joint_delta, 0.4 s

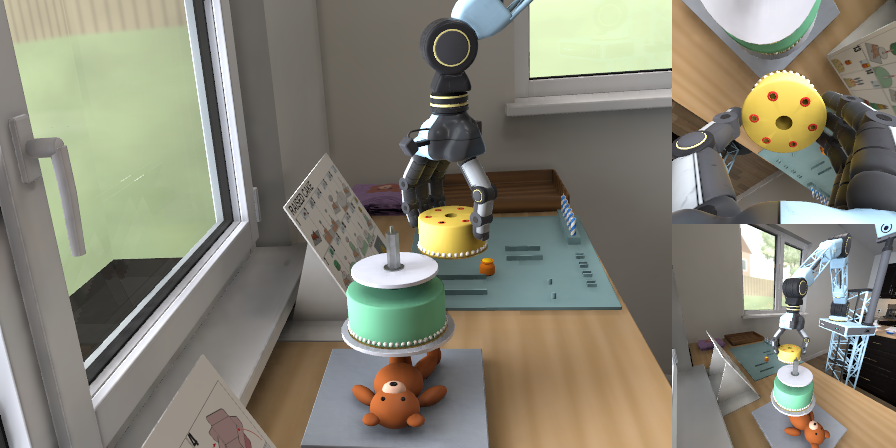R joints -38 38 -6 92 5 50 55, 666 400 1026, 1 0 -100, 91 -42 1, 105, tips 0 -65 176, 30 57 178, 0 63 178, -30 57 179. Torso joints 557. Camera 235 1447 1398, 51 -81 -31, -86 -51 -9

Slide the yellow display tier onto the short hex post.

R487496520392481612461485t500515500i500493500m500486501r500495500
